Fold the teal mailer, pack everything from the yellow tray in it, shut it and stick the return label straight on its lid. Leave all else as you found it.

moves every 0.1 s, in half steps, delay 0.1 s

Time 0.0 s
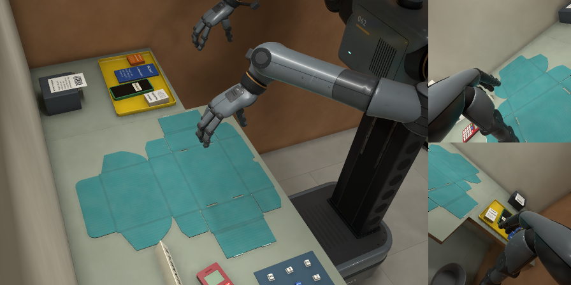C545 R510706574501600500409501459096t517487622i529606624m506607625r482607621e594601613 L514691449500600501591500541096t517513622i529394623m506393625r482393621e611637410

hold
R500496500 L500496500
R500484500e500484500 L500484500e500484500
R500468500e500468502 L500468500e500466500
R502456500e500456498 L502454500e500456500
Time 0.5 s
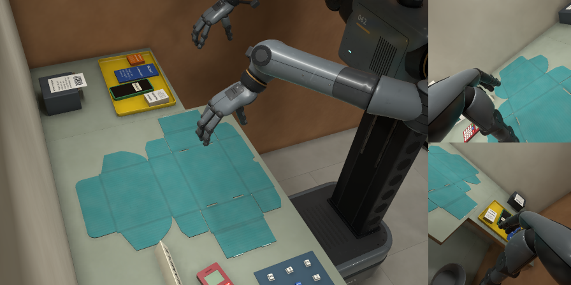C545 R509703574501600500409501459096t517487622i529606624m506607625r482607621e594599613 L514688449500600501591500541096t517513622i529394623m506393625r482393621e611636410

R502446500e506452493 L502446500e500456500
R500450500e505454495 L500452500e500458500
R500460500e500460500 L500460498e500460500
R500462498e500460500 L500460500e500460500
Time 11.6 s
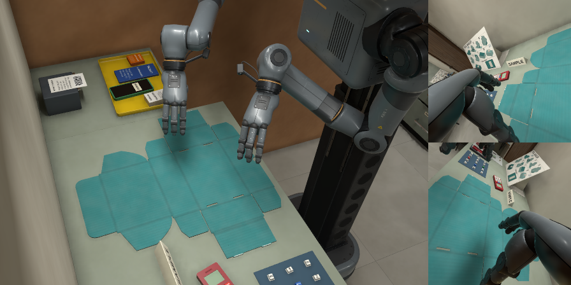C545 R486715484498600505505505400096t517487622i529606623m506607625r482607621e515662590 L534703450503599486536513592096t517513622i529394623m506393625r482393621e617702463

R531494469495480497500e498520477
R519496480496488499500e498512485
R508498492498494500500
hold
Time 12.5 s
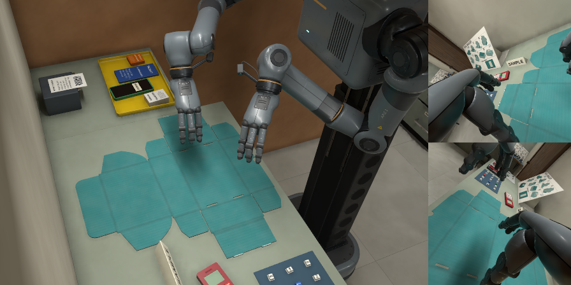C545 R493714477500600501522501403096t517487622i529606623m506607625r482607621e514666584 L534703450503599486536512592096t517513622i529394623m506394625r482393621e617702463

Li500501500m500556464r505563468
Lm500544457r504553449
Lm500521467r501526452
hold
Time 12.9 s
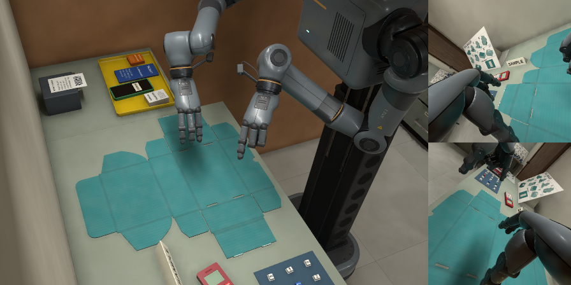C545 R493714477500600501522501403096t517487622i529606623m506607625r482607621e514666584 L534703450503599486536512592072t517513622i529395624m506454587r487459583e617702463

Lm500502493
Lm500500496
Rm500498500 Lr500500499
Rm500481499r501490501
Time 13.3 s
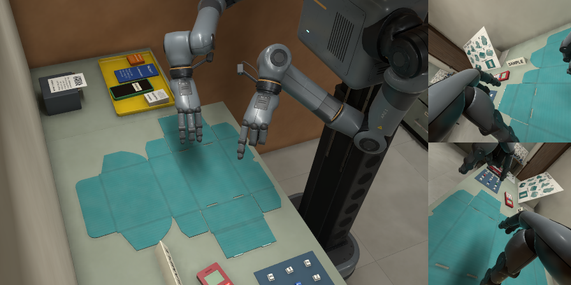C545 R493714477500600501522501403096t517487622i529606623m506607625r482607621e514666584 L534703450503599486536512592071t517513622i529395623m506457576r487460567e617702463

Rm500456486r504458495 Lm500500499
Ri500499500m500444464r505436468
Rm500456457r504446448
Rm500480467r501474453
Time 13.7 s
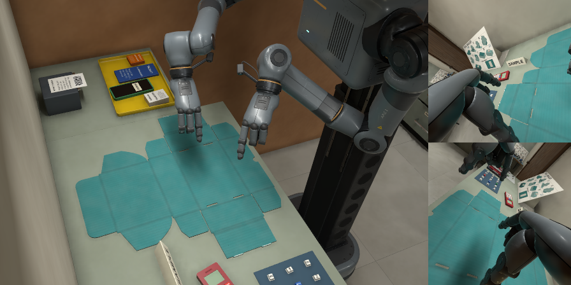C545 R493714477500600501522501403076t517487622i529605624m506555602r487553605e514666584 L534703450503599486536512592071t517513622i529395623m506456575r487460567e617702463

Rr500496474
Rm500498493r500500492
Rm500499496r500500497 Li500501501
R502514500 L505514503t500495501i499507501e507500487
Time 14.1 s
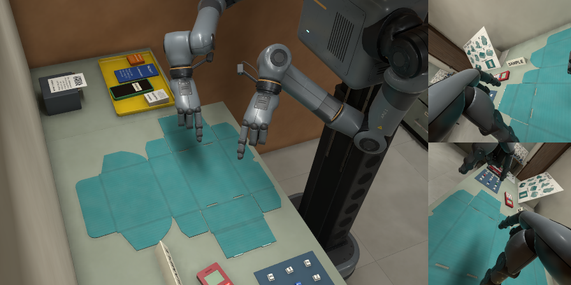C545 R493714477500600501522501403071t517487622i529605624m506544577r487540568e514666584 L534703450503599486536512592071t517513622i529395623m506456575r487460567e617702463

R502538500 L515536508t500495502e527500482
R502552500 L522550510t500490502i499511501e542500488
R501554502 L527552509502498500500t500491501e545498493
R500552502 L528562511t500489499i499510496
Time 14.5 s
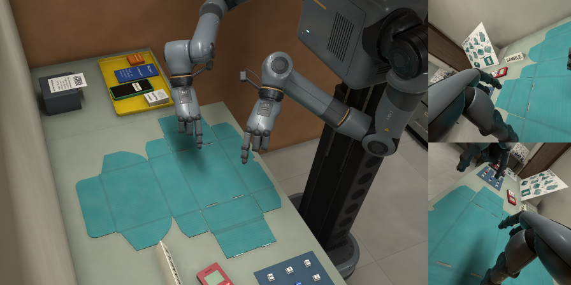C545 R493722477500600501522501403071t517487622i529605624m506543575r487540567e515669584 L537712452503599486536512592059t517506624i528405625m506456575r487460567e622702460

R500552500 L530576514t500490494i499511491
R500550500 L530584512t500489490i500506494
R500550498 L530584512t500495493i500504493
R500550500 L530582512t500496495i500501498
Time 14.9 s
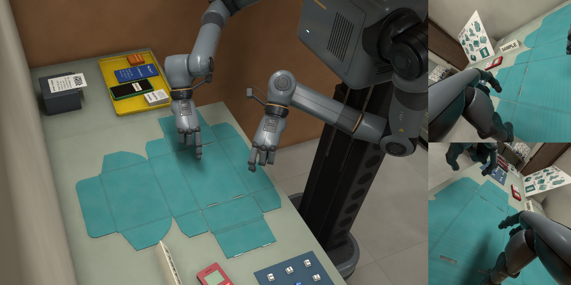C545 R493733477500600501523501403071t517487622i529605624m506543575r487540567e517673583 L544728454503599486535512593039t517491617i527416618m506456575r487460567e633701459

R500552500 L530582512t500496501i500507498m500500499r500500499
R502538500 L523558508t500499498i500501499m500499500r500500499e519494488
R500516500 L510526502t500496500i500504499m500500499
L500504500t500492499i499506499m500500497r500500497
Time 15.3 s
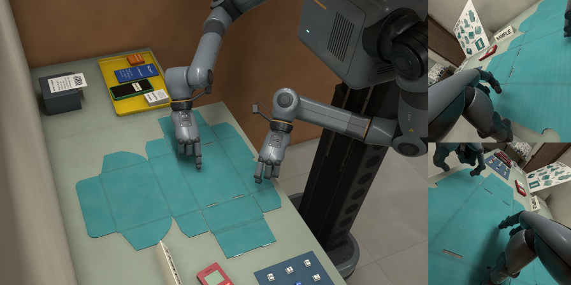C545 R493742477500600501522501403071t517487622i529605624m506543575r487540567e519676580 L549743456503599486535512593034t517488615i527420615m506456574r487460566e641699457

Lt499501498i500498499m500500501r500500501
Lt500504498m500500501
Lr500500502
R502502500 L502502500
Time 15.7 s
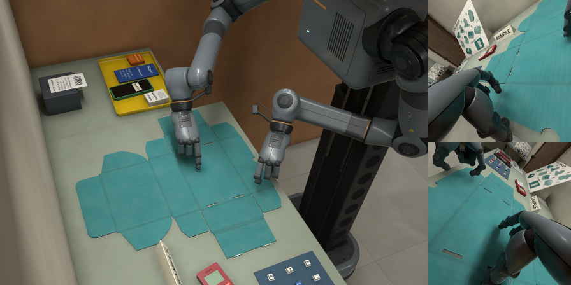C545 R493743477500600501522501403071t517487622i529605624m506543575r487540567e519676580 L549743456503599486535512593034t517488613i527419614m506456574r487460567e641699457

R501512502 L502512500t500501500
R503524503 L502518500
R504528501 L498514500
R501528502 L492508498
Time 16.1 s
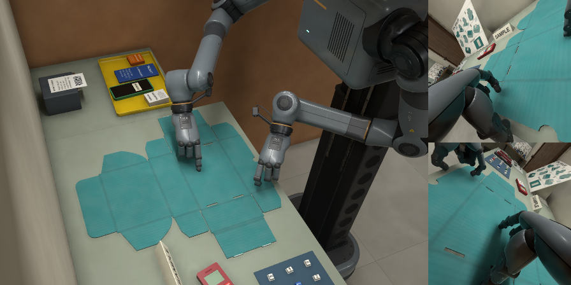C545 R494745477500600500522500403072t517486621i529605624m506543575r487540567e520677580 L549745457503599486535512593036t517490613i527418614m506456575r487460567e641699457

R501530502i500501500 L487506495
L484504492
Rt500503501 L485502494
Rt501504501 L487498495
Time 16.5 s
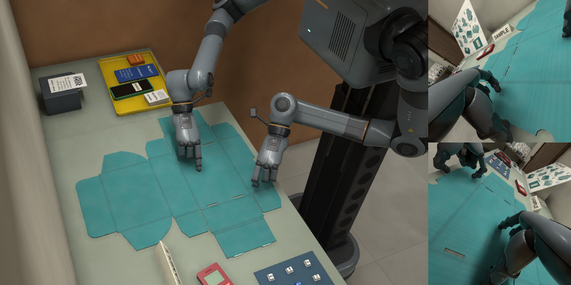C545 R494745477500600499522499403073t517485621i529604624m506543575r487540567e520677580 L548746456503599486536512593036t516490613i527418614m506456575r487460567e639699457

Ri500502499 L489490495t502499500
Rt501505502 L491482496500500500500
Ri500502499 L489476495
Rt501506502 L485474494t504497499
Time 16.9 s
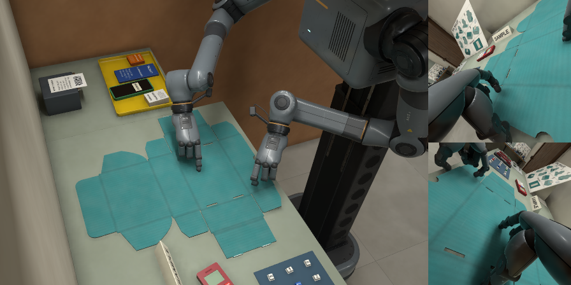C545 R494745477499600499522499403073t517485621i529605624m506543575r487540567e520677580 L547743456503599486536512593037t515491613i527418614m506456575r487460567e638700457

Ri500501499 L480466491500500500500
Rt501506502i500499500 L478462490500504498500t501499499
Rt501507502i500498500 L472462489500512498500t499501500
Ri500496501 L468466490500518500500
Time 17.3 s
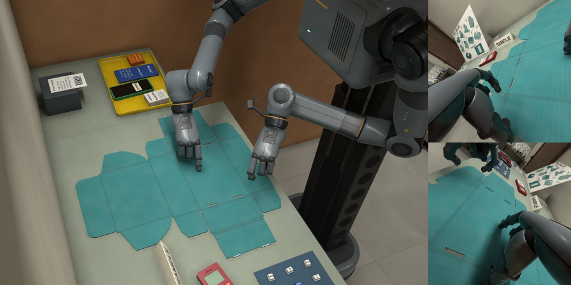C545 R494745477500600499522499403073t517485621i529605623m506543575r487540567e520677580 L543736454503599486538512592035t518489612i527418614m506456575r487460567e636700457

Ri500494502 L461472490500524500500
Rt501508503i499492503 L457478489500528500500e480504466
Rt501509503i499490503 L453486490500532500500
Ri499488503 L453492490500532502500
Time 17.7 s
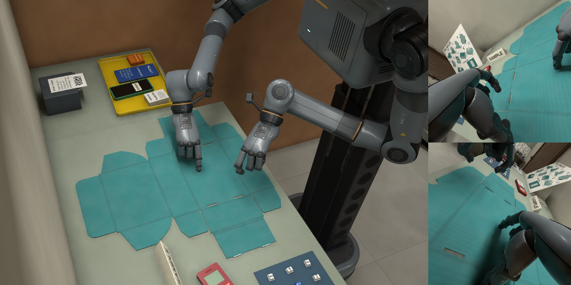C545 R494745477500600499522499403073t517485621i529604624m506543575r487540567e520677580 L535730453500599486555512583036t517490613i527418614m506456575r487460567e632701452

Rt501510503i499487503 L455496491500530508500
Rt501511503i499486503 L457498489500530515500
L459500490499530518500
Rt501512503 L461502492496528522500
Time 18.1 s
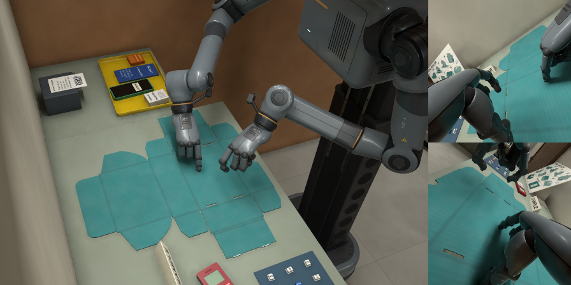C545 R494745477500600499522499403073t517484621i529603624m506543575r487540567e520677580 L526729451489598486572517567036t517490613i527418614m506456575r487460567e630701444

Rt501513504 L463506493493528521500
Rt501514504 L463510493491530518500
Rt501513504 L463514493492530516500
Rt501512503 L465516491492530515500e497484446
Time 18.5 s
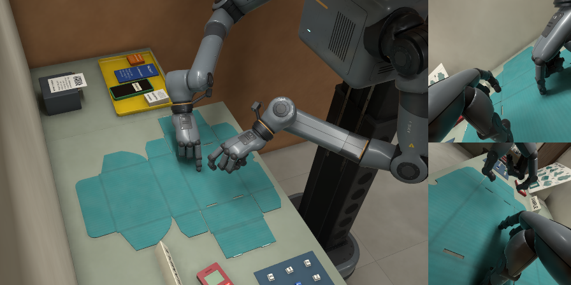C545 R494745477500600499522499403073t517484621i529603624m506543575r487540567e520677580 L518730449472595484581532549036t517490613i527418614m506456575r487460567e632699434

Rt501511503 L469518492496530509500
L472520495501528502500
Rt501510502 L478522496502520500500
Rt501509502 L484522496500510500500
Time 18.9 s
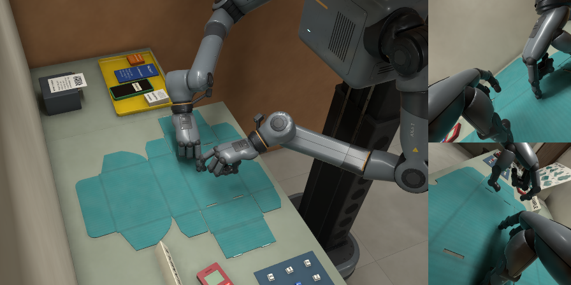C545 R494745477500600499522499403073t517484621i529603624m506543575r487540567e520677580 L511733448464593489588537530036t517490613i527418614m506456575r487460567e631696424

Rt501508502 L486520497500506500500
L486520497502506500500
Rt501507501 L487522495502506499500
L487520495500506498500
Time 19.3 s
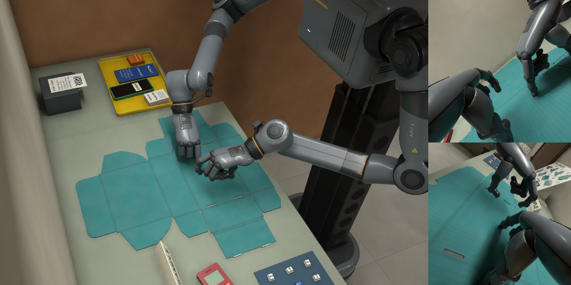C545 R494745477500600499522499403072t517485621i529603624m506543575r487540567e520677580 L509737448464593491589538526036t517490613i527418614m506456575r487460567e629695422

L491512496
hold
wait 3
L495504497
L493504496
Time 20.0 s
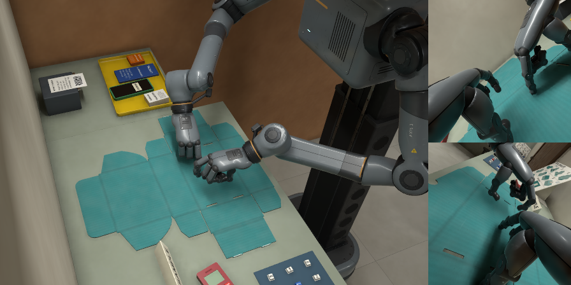C545 R494745477500600499522499403072t517485620i529603624m506543575r487540567e520677580 L508739448464593492590537524036t517490613i527418614m506456575r487460567e628695421

L492504498
hold
hold
hold
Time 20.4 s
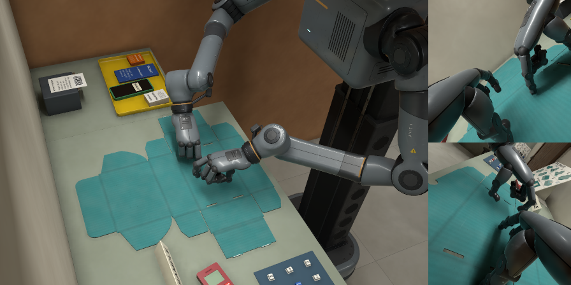C545 R494745477500600499522499403072t517485620i529603624m506543575r487540567e520677580 L508739448464593492590537524036t517490613i527418614m506456575r487460567e628695421

Rt500507501 L518498503501486496500
L539496508504470493500
Rt500507502 L548494512504464491500e525514548
Rt500507502 L548494512505464489500
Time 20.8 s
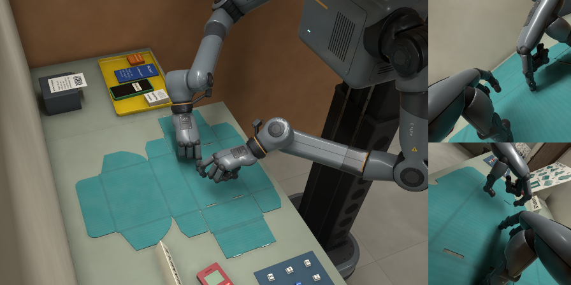C545 R494745477500600499522499403072t517485620i529603624m506543575r487540567e520677580 L514739449468594489587534537036t517490613i527418614m506456575r487460567e631697426

L547494512505466489500
L547494510503466488500
L547494510503464488500
Rt500508502 L547496512503464488500
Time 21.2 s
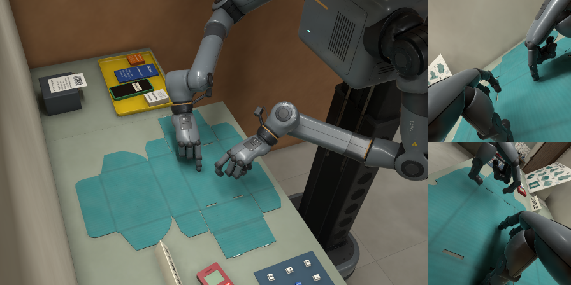C545 R494745477500600499522499403072t517485620i529603624m506543575r487540567e520677580 L525737452479597485577526559036t517490613i527418614m506456575r487460567e636699436

L547494512505466489500
L547494510505466489500
Rt500507502 L546494507503464488500e509500546
L546496507503464488500
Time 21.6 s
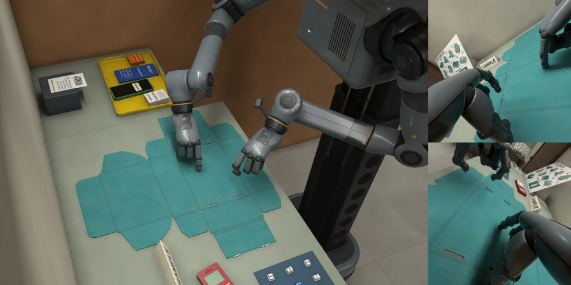C545 R494745477500600499522499403071t517485621i529603624m506543575r487540567e520677580 L537735454490598484560519578036t517490613i527418614m506456575r487460567e639699448

L545500509503464488500
L543508509503466488500
R500530508 L532536506502476492500
L520560503501484494500
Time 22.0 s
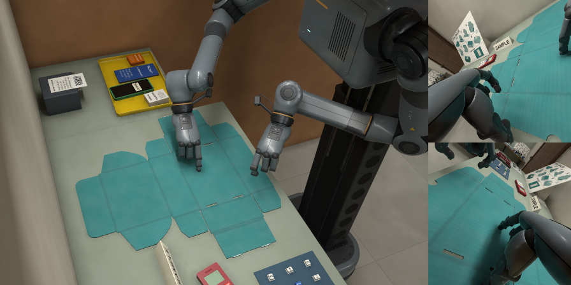C545 R494745477500600499522499402071t516485621i529602624m506543575r487540567e520677580 L547736457500599485540513591036t517490613i527418614m506456575r487460567e641699458

L508546500
hold
hold
Rt501506501
hold
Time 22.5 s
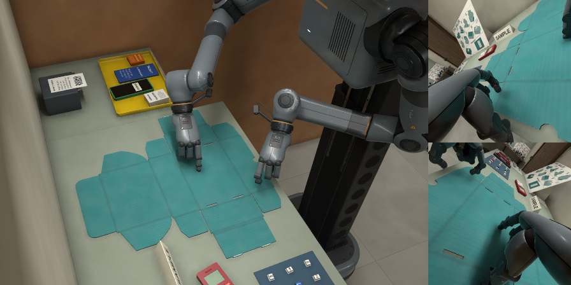C545 R494745477500600499522499402071t517486621i529603624m506543575r487540567e520677580 L550743457503599486536512593036t517490613i527418614m506456575r487460567e642698460

Rt501506501
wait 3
L495512497
L493520496
L491516496
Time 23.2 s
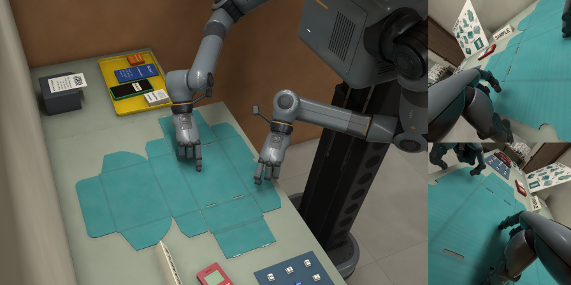C545 R494745477500600499522499403071t517486621i529603624m506543575r487540567e520677580 L549745457503599486536512593036t517490613i527418614m506456575r487460567e641698460

L489510495
L485506494
L481504493
L481504493
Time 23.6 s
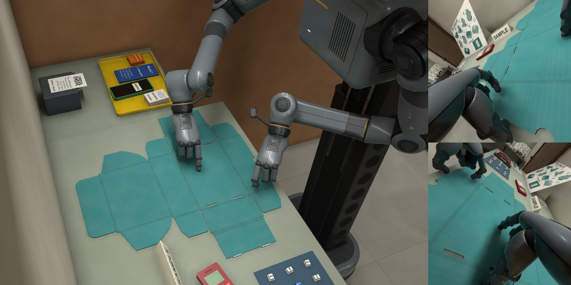C545 R494745477500600499522499403071t517486621i529603624m506543575r487540567e520677580 L547746456503599486536512592036t516490612i527418614m506456575r487460567e640699460

L484500492
L485494492t504498500
L487486495t505497500
L487478495t506496499
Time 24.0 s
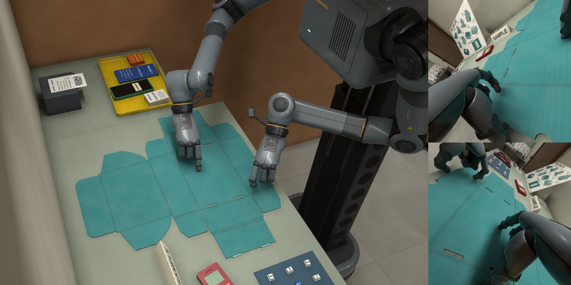C545 R494745477500600499522499402071t517486621i529603624m506543575r487540567e520677580 L546745455504599486537512592038t513492614i527418614m506456575r487460567e638699460

L486474497t507496499e493502496
L479466495500500502500
L471460491501502502500t507496498
L468462490502508500500t503498499
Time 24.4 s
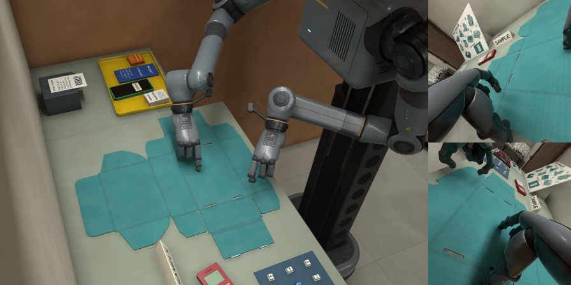C545 R494745477500600499522499402071t517486621i529603624m506543575r487540567e520677580 L544738455502599486537512592035t519489613i527418614m506456575r487460567e637699459

L468466490500518498500t498501500
L463470491498524500500
Rt500506502 L459476492500528500500
L457484491500532500500e479508453
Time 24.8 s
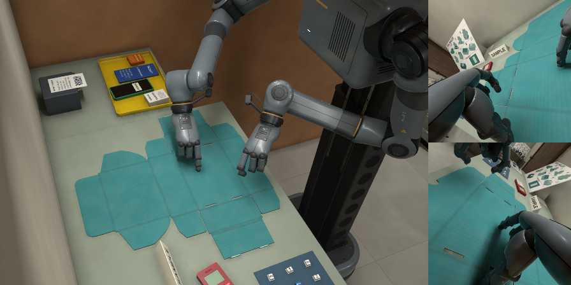C545 R494745477500600499522499402071t517486621i529603624m506543575r487540567e520677580 L537731453501599486550512586035t518489613i527418614m506456575r487460567e633701457

L455492491500532502500t499500500e478506447
Rt500507501 L455498491500532506500e491500452
L457498489500530515500
L461500490497528520500
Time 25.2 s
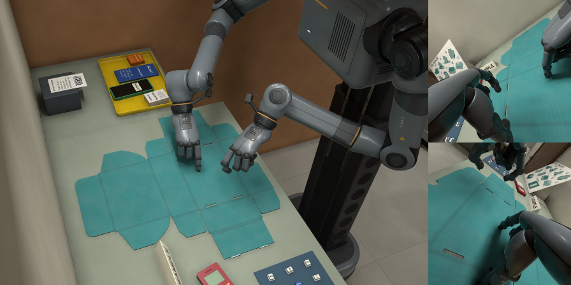C545 R494745476500600499522499402071t517486621i529602624m506543575r487540567e520677580 L527729451494599486569514571036t517489613i527418614m506456575r487460567e630702447

Rt500507502 L461502492496528522500
L463506493493528519500
L463510493491528518500
L462514494492530516500
